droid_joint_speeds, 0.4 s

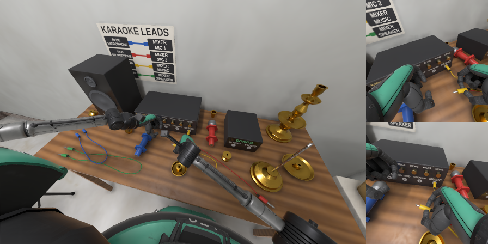R joints 25 10 -64 103 -5 -74 93, 393 129 64, 3 47 -88, 97 -23 -9, 0, tips 18 34 106, 19 56 108, 7 44 65, -10 41 58, -22 41 53. L joints 54 81 -81 117 60 -23 53, 431 228 110, -3 -45 -89, -100 7 0, 14, tips 17 -27 107, 17 -68 108, 6 -43 75, -10 -40 66, -21 -39 59. Torso joints 318. Base. Head 14 45. Camera 103 20 593, 65 17 -74, 24 -97 -1

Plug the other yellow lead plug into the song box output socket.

[-0.19, 0.13, 0.31, 0.34, 0.05, -0.46, 0.31, 1.00, 0.002, 0.010, -0.005, 0.003, -0.011, -0.005, 0.000, 0.003, -0.004, 0.000, 0.005, -0.002, -0.001, 0.002, -0.005, -0.04, -0.33, -0.01, -0.05, -0.08, -0.05, -0.04, 0.85, 0.000, 0.000, 0.000, 0.000, 0.000, 0.000, 0.000, 0.000, 0.000, 0.000, 0.000, 0.000, 0.000, 0.000, 0.000, 0.001, 0.000, 0.000, 0.000, 0.00, 0.00]
